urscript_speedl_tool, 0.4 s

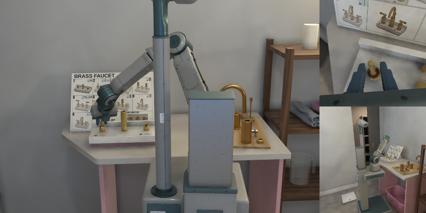R -279 610 1753, -25 75 62, 93 0 37, 26. Base. Camera 706, -1 29 96, 100 2 0

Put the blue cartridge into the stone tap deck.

speedl(in_tool([0.035, 0.008, -0.107, -0.01, 0.00, 0.01]), a=5)
rq_move(195)
set_base([0.000, 0.000, 0.000])
